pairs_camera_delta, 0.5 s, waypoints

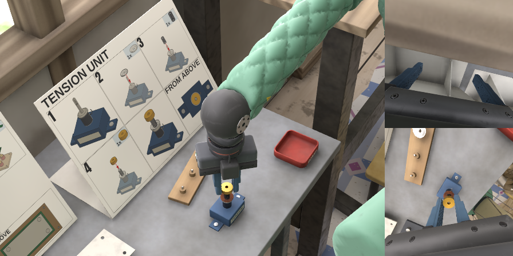R 69 117 1272, 5 68 73, 99 -15 7, 24. L -457 51 1225, 5 69 72, 58 -61 54, 110. Camera 1096, -5 -69 -73

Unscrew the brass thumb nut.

R: position x=+0 y=+0 z=+0 rotation rx=-3.4 ry=-42.4 rz=-45.5 grip=-11 | L: position x=+0 y=+0 z=+0 rotation rx=+0.1 ry=+0.0 rz=+0.0
